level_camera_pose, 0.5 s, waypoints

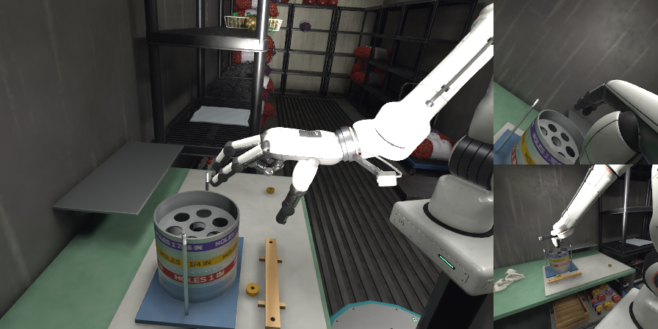R 29 312 513, -51 86 7, -86 -51 7, 136, tips 22 -11 176, 34 145 178, 9 147 178, -14 57 93, -30 55 85. Base. Camera 571, 3 43 90, 100 -6 0
R507578378449586507414449507136t500500500i500500500m500500500r500500500l500500500 B500500500

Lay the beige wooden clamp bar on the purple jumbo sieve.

R512580379451586511415450514123t500506500i500494500m500493500l501500500
